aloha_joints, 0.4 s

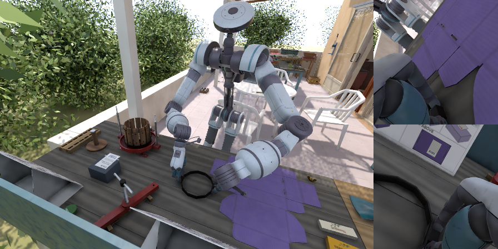R joints 48 10 -55 90 16 -68 38, 673 163 20, -2 9 -100, 93 36 1, 6, tips 22 39 153, 24 76 155, 9 54 83. L joints 57 49 -55 76 99 -100 -145, 601 348 22, 10 -29 -95, 94 35 -1, 5, tips 23 -40 153, 23 -77 156, 9 -54 85. Torso joints 541. Base. Camera 1170 630 743, -65 -57 -49, -67 74 4
[0.993, 0.847, -0.951, 1.319, 1.724, -1.754, -2.533, 0.04, 0.023, -0.040, 0.153, 0.023, -0.077, 0.156, 0.009, -0.054, 0.085, 0.831, 0.179, -0.958, 1.574, 0.286, -1.191, 0.659, 0.05, 0.022, 0.039, 0.153, 0.024, 0.076, 0.155, 0.009, 0.054, 0.083, 0.541, 0.000, 0.000, 0.000]

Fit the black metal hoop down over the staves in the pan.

[1.000, 0.868, -0.937, 1.363, 1.731, -1.764, -2.505, 0.00, 0.026, -0.076, 0.138, 0.031, -0.039, 0.138, 0.009, -0.054, 0.080, 0.845, 0.180, -0.947, 1.609, 0.299, -1.234, 0.657, 0.00, 0.025, 0.074, 0.138, 0.031, 0.041, 0.139, 0.009, 0.055, 0.080, 0.541, 0.000, 0.000, 0.000]
